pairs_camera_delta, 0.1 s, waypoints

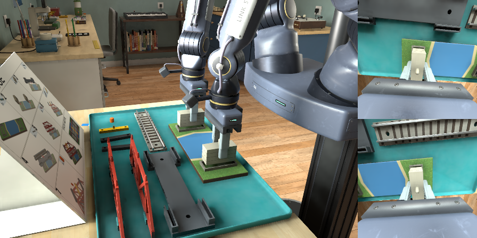R 39 -13 939, -2 91 42, -29 -41 87, 29. L 102 77 748, -1 91 42, -29 -40 87, 29. Base. Camera 444, 1 -91 -42

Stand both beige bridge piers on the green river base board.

R: position x=-1 y=+7 z=+3 grip=-29 | L: position x=-1 y=+7 z=+2 rotation rx=+0.0 ry=+0.0 rz=+0.0 grip=-29 | base forward=+0 left=+1 turn_left=+0.0
